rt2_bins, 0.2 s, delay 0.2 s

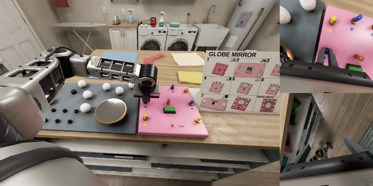R 273 -402 1015, 15 -8 -98, -50 -87 0, 110. L 458 188 957, 32 15 -94, 42 -91 0, 12. Base. Head 28 43. Camera 113 39 1351, 65 34 -68, 47 -88 0

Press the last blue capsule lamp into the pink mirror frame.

0 128 128 128 128 128 128 0 128 128 128 128 129 128 198 128 128 128 128 128
